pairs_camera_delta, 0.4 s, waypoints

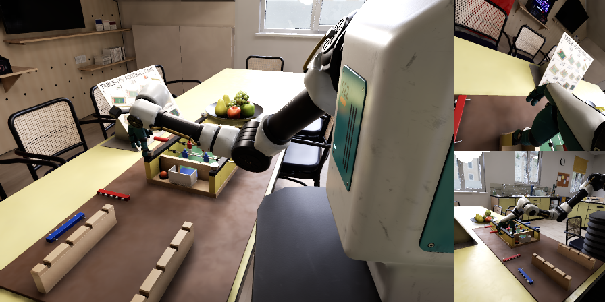R -280 -10 952, -3 88 48, -60 -40 69, 62, tips 19 6 124, 24 82 125, 6 82 125, -10 40 66, -21 39 60. Base. Camera 1286, 0 -90 -45

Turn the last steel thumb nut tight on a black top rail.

position x=+3 y=-9 z=+19 rotation rx=+0.1 ry=+0.0 rz=+0.1 grip=-8 thumb thumb_x=-3 thumb_y=+8 thumb_z=+0 index index_x=+0 index_y=+0 index_z=+0 middle middle_x=+0 middle_y=+1 middle_z=+0 ring ring_x=+0 ring_y=+0 ring_z=+0 little little_x=+0 little_y=+0 little_z=+0 | base forward=+0 left=+0 turn_left=+0.0
